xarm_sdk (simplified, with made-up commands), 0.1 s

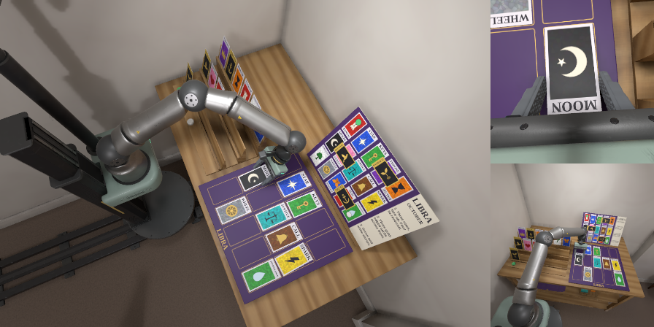R 511 -272 832, -52 1 -85, 1 100 0, 67. Camera 301 -595 1860, 16 35 -92, 91 -41 0
arm.set_servo_cartesian([511.1, -271.9, 831.6, 180.0, -31.4, 179.4])
arm.set_gripper_position(516)

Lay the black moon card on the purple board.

arm.set_servo_cartesian([512.2, -271.5, 829.5, 180.0, -31.3, 179.5])
arm.set_gripper_position(503)
